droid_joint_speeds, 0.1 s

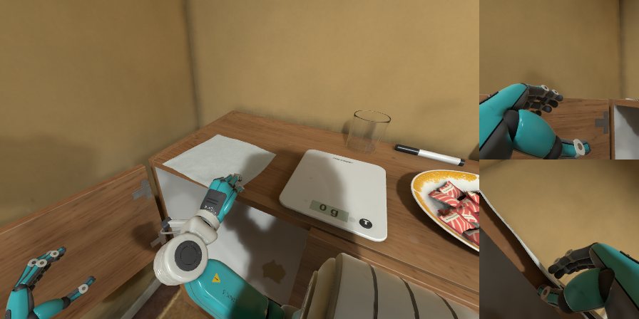R joints 12 13 0 128 -79 -90 53, 294 -338 801, 9 -83 -55, 5 -54 84, 14, tips 10 17 82, 14 39 82, 3 42 82, -8 58 80, -19 40 72. L joints 39 13 -49 93 -11 0 92, 410 -100 781, 20 -96 -21, -80 -4 -60, 49, tips 10 -2 82, 14 -61 83, 3 -61 83, -8 -61 80, -19 -62 71. Torso joints 171. Head -60 33. Camera 119 -79 1079, 42 -73 -55, -87 -50 0

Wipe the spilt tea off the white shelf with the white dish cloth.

[0.03, 0.00, -0.01, 0.00, 0.00, 0.00, -0.03, 0.99, 0.001, -0.011, 0.005, 0.000, 0.000, 0.000, 0.000, 0.000, 0.000, 0.000, 0.000, 0.000, 0.000, 0.000, 0.000, 0.00, 0.00, 0.00, 0.00, 0.00, 0.00, 0.00, 0.22, 0.000, 0.000, 0.000, 0.000, 0.000, 0.000, 0.000, 0.000, 0.000, 0.000, 0.000, 0.000, 0.000, 0.000, 0.000, 0.000, 0.00, 0.00]
